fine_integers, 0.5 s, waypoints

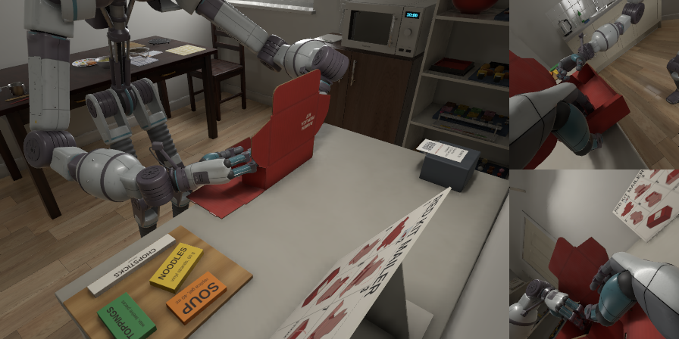R 670 -76 88, 3 100 1, 98 -3 20, 34, tips 22 31 153, 29 85 155, 6 86 154. L 686 139 39, 0 3 -100, 8 100 3, 34, tips 22 -34 152, 30 -90 155, 6 -88 154. Base. Camera 1247 -659 565, -57 61 -54, 74 67 -2
66960,-7648,8789,-11260,-13391,-13778,3419,2154,3064,15304,2936,8481,15481,571,8565,15423,68610,13935,3944,-1310,-31340,-526,3431,2200,-3424,15235,2972,-8987,15489,587,-8804,15449,0,0,0

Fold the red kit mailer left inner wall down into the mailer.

67271,-7572,7613,-11338,-13138,-13578,3562,1482,2961,15295,2937,8497,15485,273,8781,15457,68926,14099,3944,-1306,-31309,-529,2284,2212,-3947,15134,2974,-8289,15351,587,-8290,15345,3,3,1
